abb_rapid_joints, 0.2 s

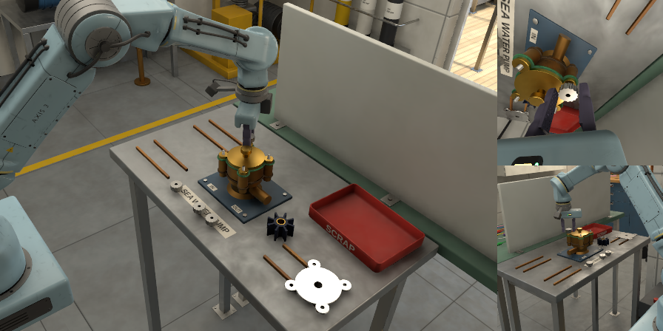R joints 20 37 15 79 -31 77 24, 630 -113 118, 0 0 -100, 76 66 0, 34. Torso joints 478. Base. Camera 31 -811 717, 52 61 -60, 78 -63 4
MoveAbsJ [20.1,36.9,14.8,79.2,-31.4,76.6,23.5], vmax, fine, tool0;
g_MoveTo 34.2;
Set_torso [477.8];
Set_base [0.0,0.0,0.0];

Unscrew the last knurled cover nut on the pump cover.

MoveAbsJ [16.8,37.2,8.4,77.7,-27.6,77.1,46.7], vmax, fine, tool0;
Set_base [0.1,0.0,0.0];
